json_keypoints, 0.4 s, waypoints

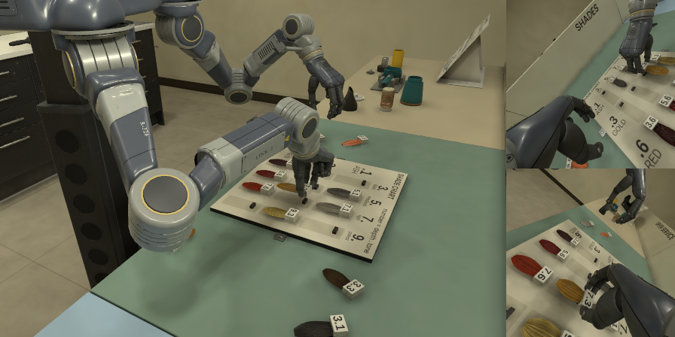R 438 -51 58, 0 0 -100, 34 94 0, 27, tips 15 25 124, 24 67 125, 6 66 125, -10 43 56, -22 41 51. L 472 201 153, 1 0 -100, -78 63 0, 46, tips 15 -16 124, 24 -77 125, 6 -77 126, -10 -41 66, -22 -39 59. Base. Camera 445 -825 524, -14 87 -48, 99 16 -2
{"right": {"points": [438.0, -51.3, 177.9, 429.8, -73.3, 57.9, 445.8, -29.5, 57.8], "thumb": [15.1, 24.8, 124.2], "index": [24.0, 66.5, 125.2], "middle": [5.9, 66.5, 125.1], "ring": [-10.1, 42.6, 55.9], "little": [-21.8, 41.4, 51.1]}, "left": {"points": [470.9, 200.8, 273.3, 446.0, 221.8, 153.2, 497.1, 180.2, 153.4], "thumb": [15.1, -16.3, 124.2], "index": [23.6, -77.4, 125.5], "middle": [6.5, -77.2, 125.7], "ring": [-9.9, -40.5, 65.8], "little": [-21.7, -39.5, 59.3]}, "base": [0.0, 0.0, 0.000]}

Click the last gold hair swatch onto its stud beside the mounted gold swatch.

{"right": {"points": [439.2, -49.3, 175.9, 433.9, -64.3, 55.8, 445.0, -34.0, 55.9], "thumb": [17.0, 45.1, 119.0], "index": [22.9, 57.5, 122.7], "middle": [5.5, 56.6, 121.6], "ring": [-10.3, 42.7, 55.7], "little": [-21.2, 40.9, 51.6]}, "left": {"points": [470.5, 200.0, 273.9, 445.3, 221.2, 153.8, 497.0, 179.2, 154.0], "thumb": [15.2, -16.3, 124.2], "index": [23.3, -77.8, 125.1], "middle": [6.6, -77.9, 125.7], "little": [-20.7, -39.6, 58.9]}, "base": [0.0, 0.3, 0.000]}
